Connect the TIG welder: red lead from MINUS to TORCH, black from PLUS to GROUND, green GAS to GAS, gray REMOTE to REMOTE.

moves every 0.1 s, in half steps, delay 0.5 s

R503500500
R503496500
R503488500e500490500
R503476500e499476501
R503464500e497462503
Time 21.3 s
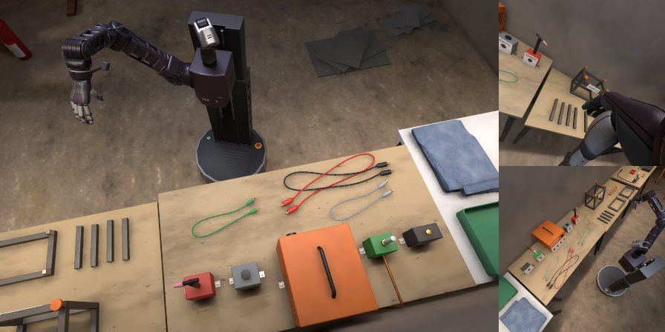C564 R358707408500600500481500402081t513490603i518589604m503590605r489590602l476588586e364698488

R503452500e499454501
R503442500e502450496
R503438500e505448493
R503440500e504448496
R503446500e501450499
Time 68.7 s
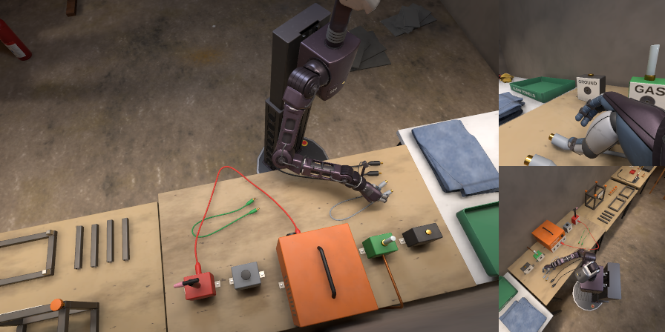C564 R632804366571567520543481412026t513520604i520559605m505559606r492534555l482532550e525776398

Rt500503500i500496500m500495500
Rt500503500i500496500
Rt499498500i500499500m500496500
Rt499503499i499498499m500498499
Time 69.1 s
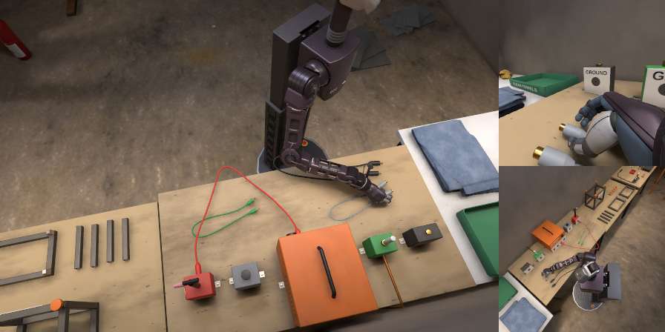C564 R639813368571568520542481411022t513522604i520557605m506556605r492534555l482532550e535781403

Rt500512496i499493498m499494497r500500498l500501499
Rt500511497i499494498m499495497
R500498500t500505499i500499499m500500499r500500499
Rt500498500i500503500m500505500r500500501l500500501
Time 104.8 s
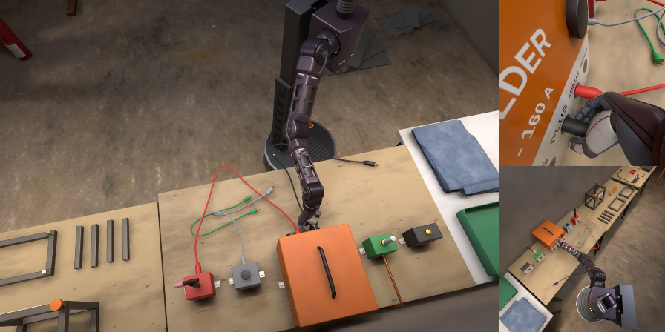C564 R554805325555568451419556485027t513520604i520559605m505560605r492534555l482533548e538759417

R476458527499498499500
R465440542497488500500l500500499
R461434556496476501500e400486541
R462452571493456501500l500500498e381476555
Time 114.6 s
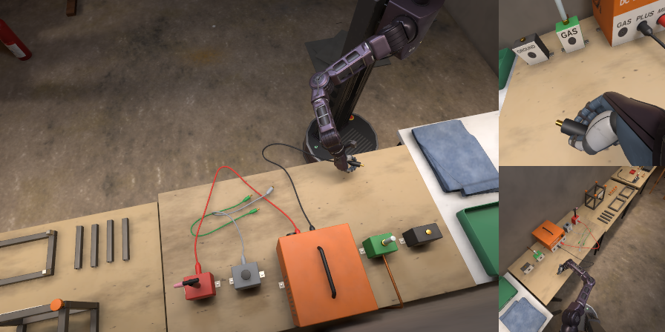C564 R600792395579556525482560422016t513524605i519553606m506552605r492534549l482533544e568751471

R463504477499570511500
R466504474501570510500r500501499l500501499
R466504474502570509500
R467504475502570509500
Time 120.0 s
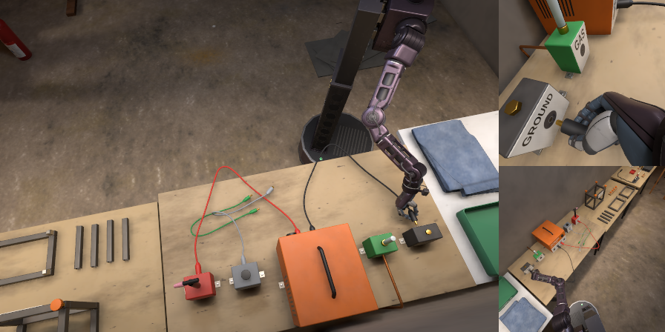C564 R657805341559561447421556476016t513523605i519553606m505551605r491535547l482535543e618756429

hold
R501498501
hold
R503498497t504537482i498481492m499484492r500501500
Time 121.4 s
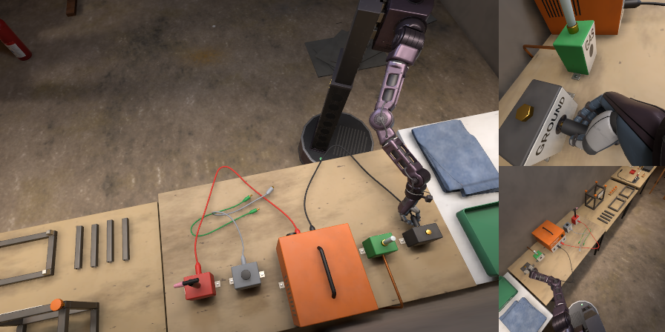C564 R658805335559562448420556477015t511524605i520552605m505551605r492536547l482535543e625754425

hold
hold
hold
R513496491
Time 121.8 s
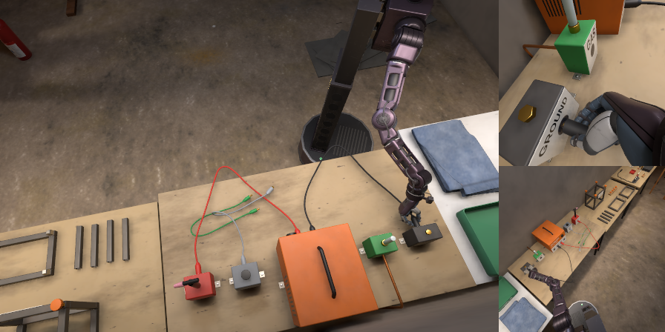C564 R659805335558563448420556478015t510525604i518553605m505551605r492536547l482535543e628754424

R509496495497500500500e493494498
R506498500
R503498503500500500500t509545472i497474488
R503498503t507538481i498480492m499483491r500500501l500500501
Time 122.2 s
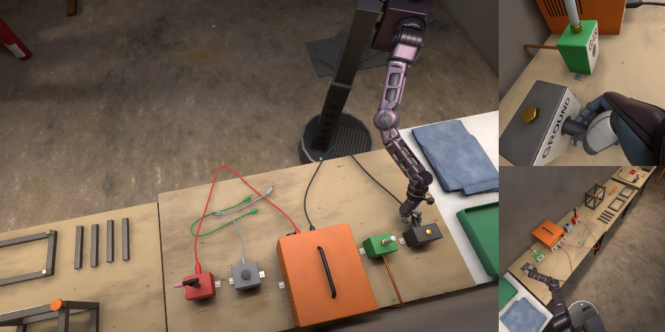C564 R659805334558563448420556478015t510525604i518553606m505551605r492536547l482535543e629753423

Rt503515495i500494497m500497497r500499503l500499503
Rt501497500i500505500m500507500r500497506l501497505
Rt501495500i502506500m500508500r500498507l500498506
Rt501494500i501505500m500507500l500499505
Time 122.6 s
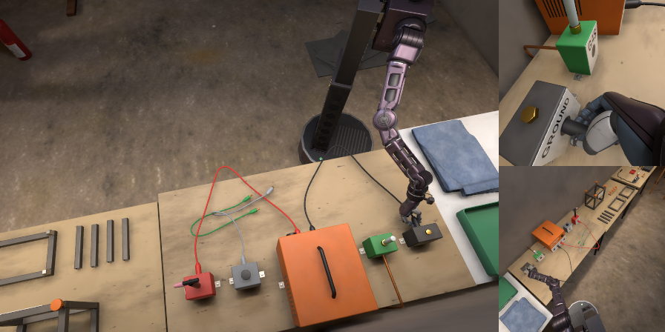C564 R659805334558562448420556478015t511525605i519553606m505551605r492536547l482535543e627753424

Rl499500504
Rt500499500i500501500m500501500l499500503
Rt500498500i500502500m500501500
R497496505m500501500
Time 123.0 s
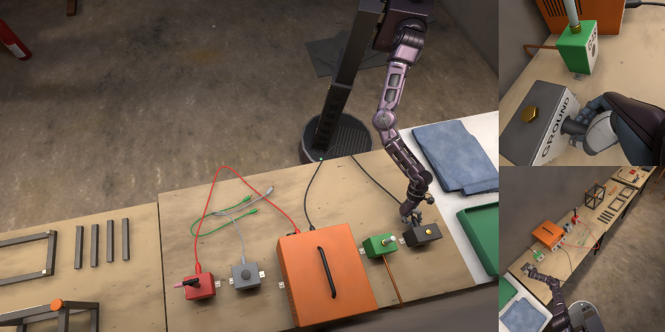C564 R659805334558563448420556478020t512523604i519556605m505555605r492534551l483533546e626753424

R492492509
R483478517
R474464528
R472444544499492501500l500500499
R472434559498480504500
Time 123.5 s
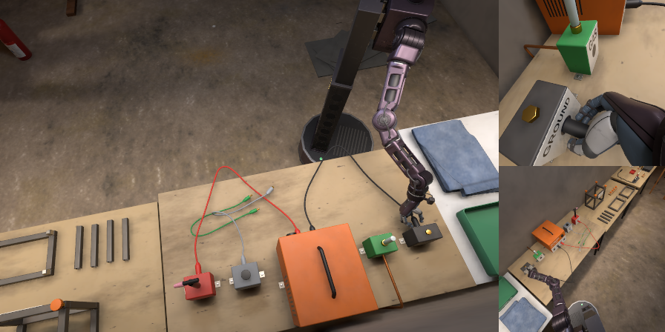C564 R659804334558563448420556478030t512518605i520561605m505561605r492534555l482533551e626753424

R481448578497460505500
R490470592497446505500t500504500i500495500m500496500l501500499
R496486600495436507500t501512498i499494499m500495499l501500498e416492562
R500490596494434508500t500504500i500496500m500496500l501500499
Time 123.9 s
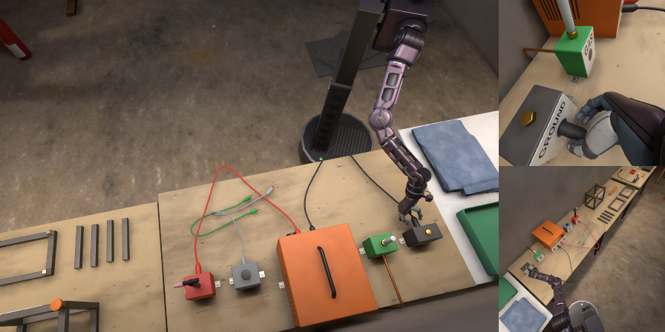C564 R656801336558563448420556478031t512517605i520562605m505562605r492534555l481533552e620752425

R505496584492434512500t501514496i499493498m500494498r500500499l500500499e446490548
R511500563489436515500t500498500i500501500m500501500r500500501l500500501e468500536
R518504535483438520500t500496501m500501501r500500501e488500516
R522508513477442523500e501508504
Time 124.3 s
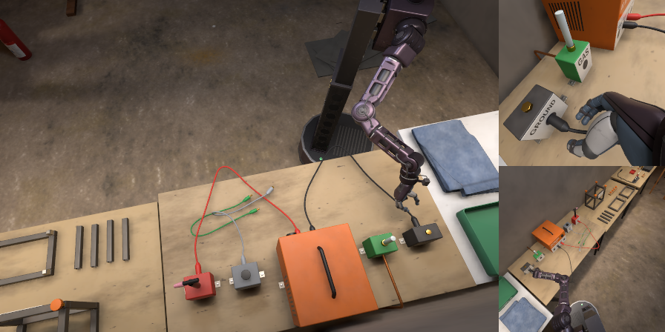C564 R652792350566564460425553461030t512518605i520561605m505561605r492534555l482533551e604751434

R526510499472446522500e507508496
R526512496471450518500e506502495
R521510497474458513500e500492494
R516508499478468509500
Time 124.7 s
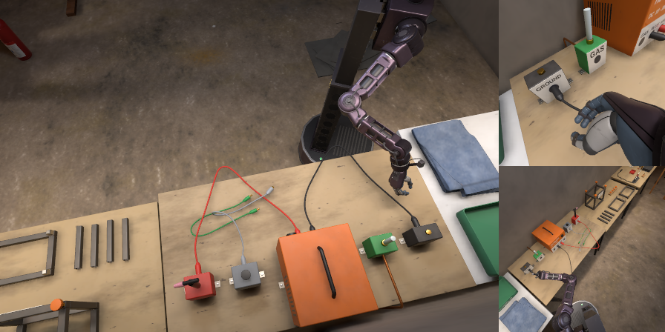C564 R653791366572568486444545431012t513529602i519554604m505555604r492534555l482533550e593750443

R508504500487482503500
R506500500493492501500
hold
hold
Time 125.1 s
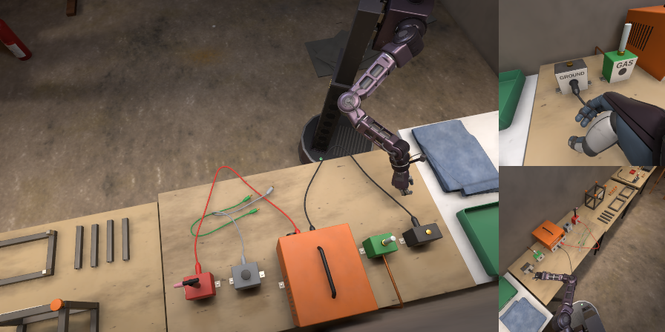C564 R657793368564577500471523407023t513522605i520557605m505557606r492534556l482533550e593750443

hold
B499498499
B496494495
B490487490
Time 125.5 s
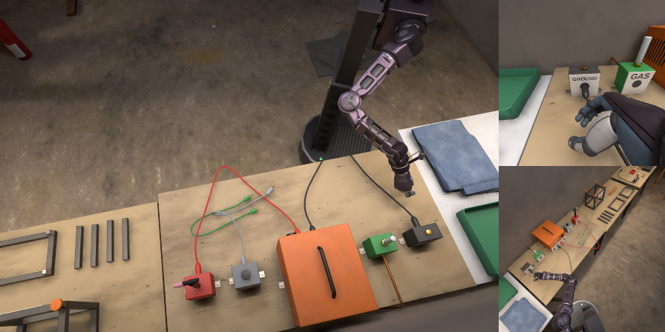C564 R658794367562578501482515403023t513522605i520557605m505557606r492534556l482533550e593749443

B484479485
B479472480
B474466474
B469461470
B465455466
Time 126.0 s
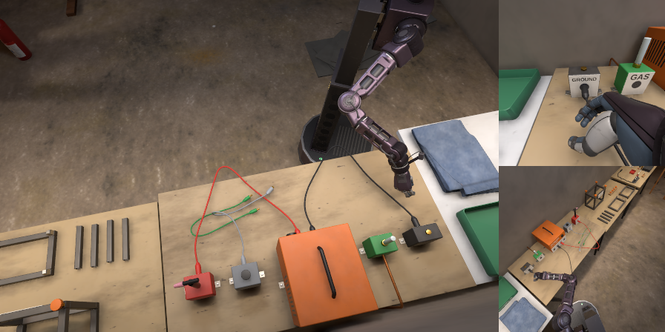C564 R656794366562578500481515403023t513522605i520557605m505557606r492534556l482533550e590749442

B462451463
B459447460
B457445458
B455443456
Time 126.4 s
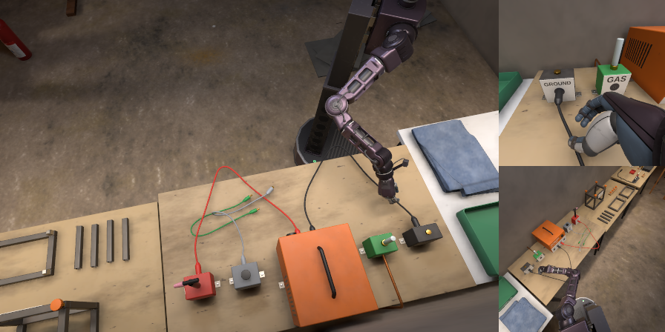C564 R633794357562578496475515404023t513522605i520557605m505557606r492534556l482533550e570749437

B454442455
B454442456
B454442456
B455444457
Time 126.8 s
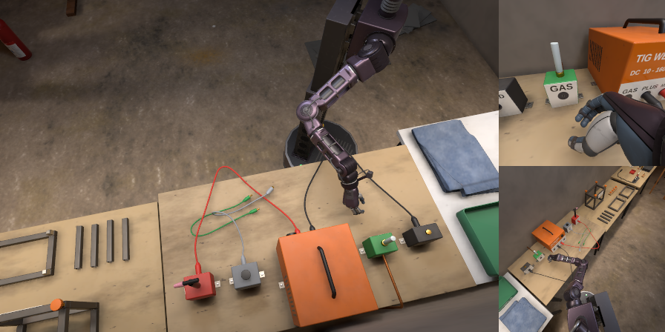C564 R593794345561578490465515408023t513522605i520557605m505557606r492534556l482533550e537749431

B458446459
B461450462
B464453465
B467458468
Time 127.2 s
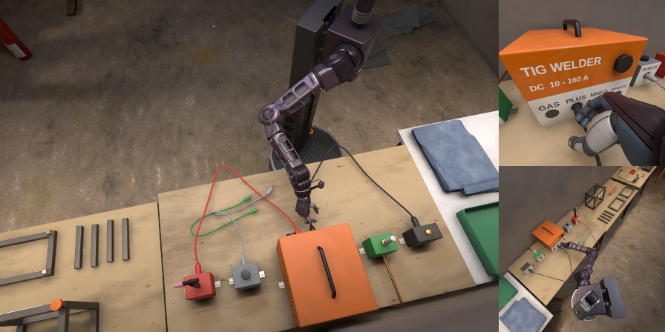C564 R549794337560578483455515412023t513522605i520557605m505557606r492534556l482533550e509749429

B472463472
B477470477
B482476483
B487483488
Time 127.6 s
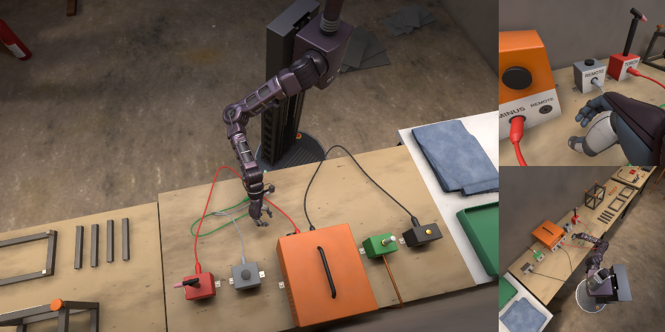C564 R503794334558578476445515418023t513522605i520557605m505557606r492534556l482533550e474749430

B493491493
hold
hold
hold
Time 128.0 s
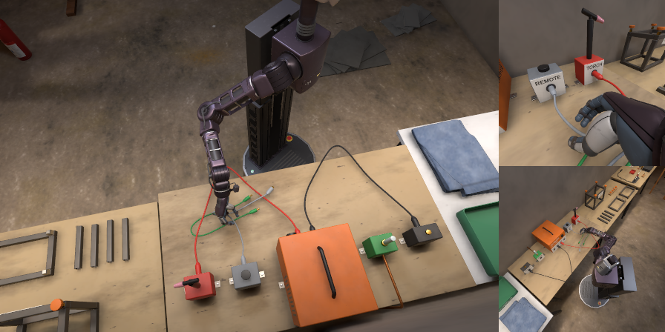C564 R471794336555578471438515423023t513522605i520557605m505557606r492534556l482533550e450749433

hold
hold
hold
hold
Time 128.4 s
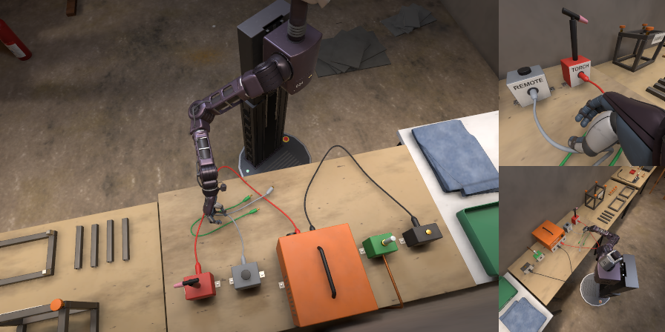C564 R461794337555578470436515424023t513522605i520557605m505557606r492534556l482533550e442750435

hold
R508502503497490503500
R515504508491478505500e500502508
R523508514485464508500e502506514
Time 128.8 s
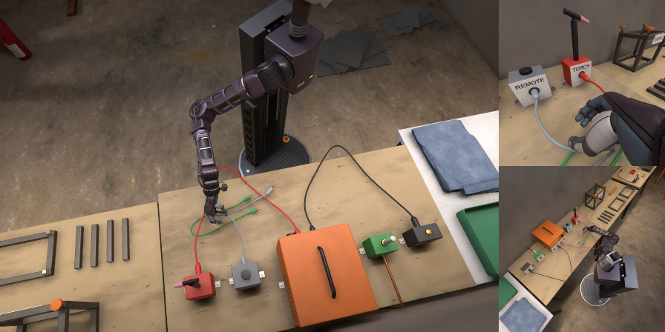C564 R462794336555578470436515424023t513522605i520557605m505557606r492534556l482533550e443749435

R530510519481454509500e502508517
R531512520478446509500e503510513
R531514520477444507500e512524511
R529516517476442503500e523538501
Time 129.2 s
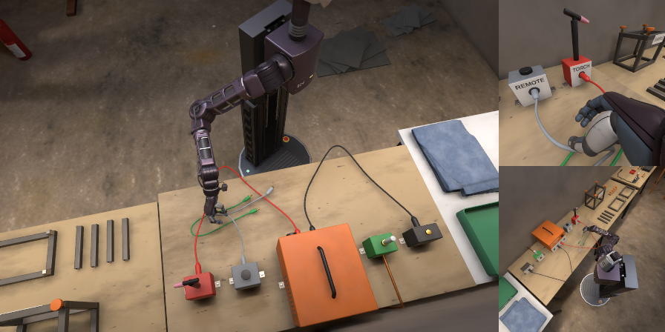C564 R462794337555578470437515423023t513522605i520557605m505557606r492534556l482533550e443749435

R527516516476440500500
R526516514476438497500
R528514513478438496500
R528514513481440493500
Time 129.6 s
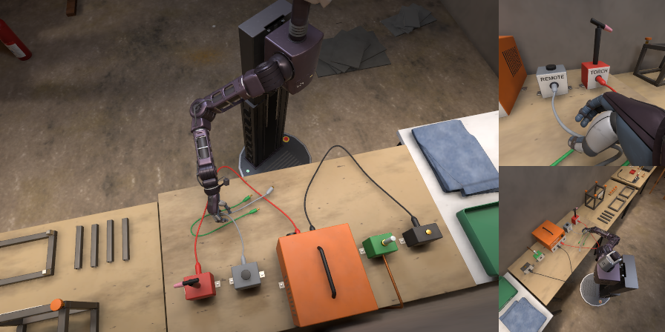C564 R467796340558578477460503408023t513522605i520557605m505557606r492534556l482533550e443751437

R523512511483446493500
R519510510486456494500m500499499
R514508509490468495500m500498499e511494455
R508504506495482497500m500496499e503490470
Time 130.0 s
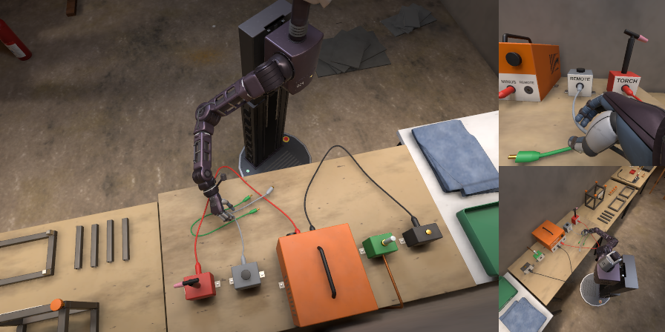C564 R471799343564576489496488401023t513522605i520557605m505557606r492534556l482533550e448758437

R504500504499492499500m500495498
Rm500493498
hold
Rt500502499i500501500m500495498
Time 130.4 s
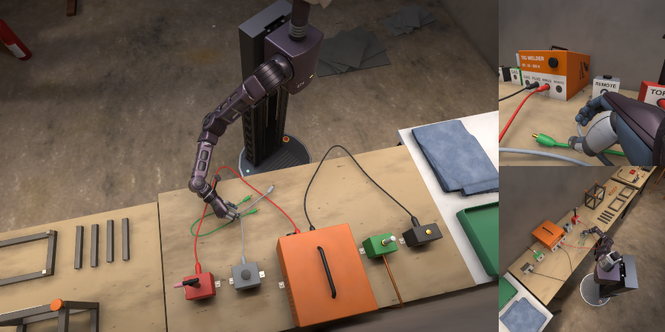C564 R476802346569572504531475408025t513522605i520557605m505560606r492534556l482533550e454763426

R511502506t500508498i500498500m500494498r500500499l500500499
R528504510t501516496i499494499m500491497r500500497l500500498
R550508517501502501500t502521493i499490498m500488496l501500498
R570510521l501500498
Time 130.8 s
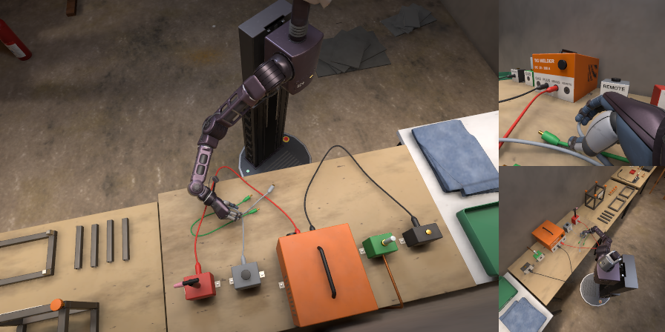C564 R477802346570571507536473411025t513521605i520557605m505561606r492534556l482533550e454762424

R582514526501502501500i499493498m500488496r500500498l501500498
R590514529501502501500t500508497i499493498m500487496r500500498
R587524532r500500498l500500498
R573538534m502482495r500500498l500500498
R555548532
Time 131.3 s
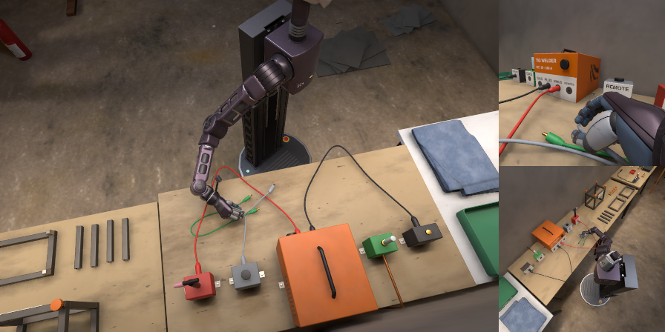C564 R481803347570571507536473411010t514534602i519553604m505559605r492534554l482533549e455763426

R537550529m505473493r500500497l500500498
R524540524t501501500i500497499m506470493r500500498l500500499
Rt500492503i500502500m506473495r500500501l500500501
R517514522t499482505i501508502m506478497r500500503l500500503
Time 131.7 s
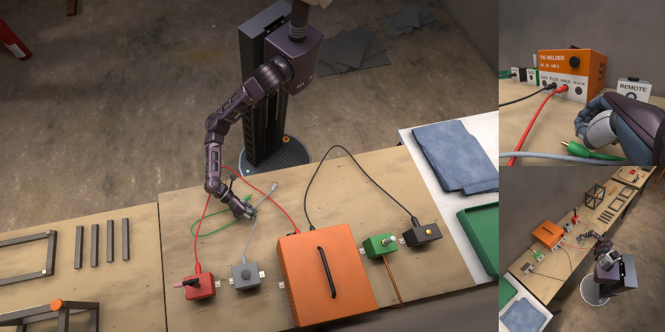C564 R494806349569572505533474410004t514542599i519549603m501568607r492534552l483533547e457767433

Rt499479505i501510502m503491499l500499503
Rt499480504i501510502m504489498
Rt499483503i501507501m505486498r500500502l500500501
R501506507t498483502i500505501m505483497l500500501
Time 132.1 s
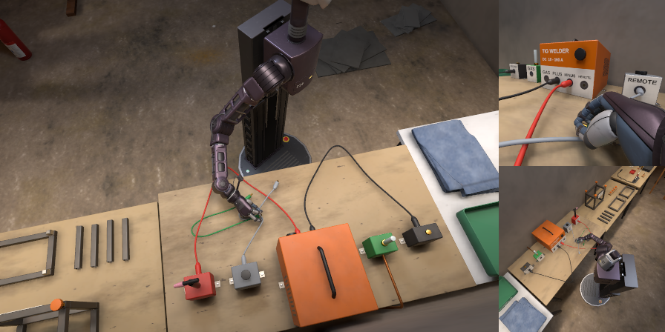C564 R500814351570571504533473409004t514542599i519549603m501568607r492534551l482533545e462772434

R489506502t497483502m504482496
R476506497t496483501i500504500m503481495l500500501
R468506494t494484501m502481495
R464506492t492487500m501482495
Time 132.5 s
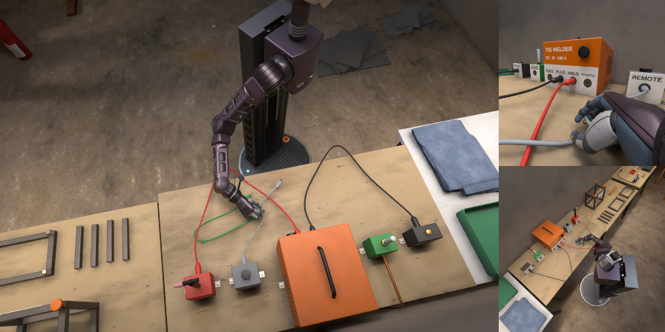C564 R501814352570571505533473410022t514529603i520557605m501570607r492534554l482532548e462772434

R464506489500500503500t494501500i499500500m500496498r500500499l500501501
R471506491t494512498i499496500m499498499r500500498l500501499
Rt495520495i499493498m499497498r500500497l501501498
Rt495519495i499493498m500496498
